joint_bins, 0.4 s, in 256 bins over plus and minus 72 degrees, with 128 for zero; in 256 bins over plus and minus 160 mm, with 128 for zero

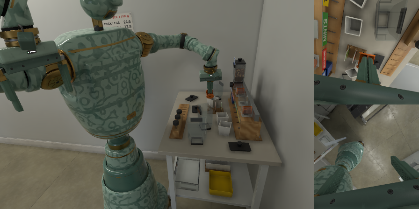R joints -36 99 84 132 -119 156 173, 250 -341 456, 0 0 -100, 0 -100 0, 110. L joints 57 82 -63 119 110 -107 10, 352 423 187, -3 12 -99, -88 -48 -3, 1. Torso joints 388. Base. Camera 730 -490 610, -58 68 -45, 79 61 -10

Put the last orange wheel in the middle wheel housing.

128 128 128 128 128 128 128 255 132 126 132 120 119 136 170 1 128 128 128 128
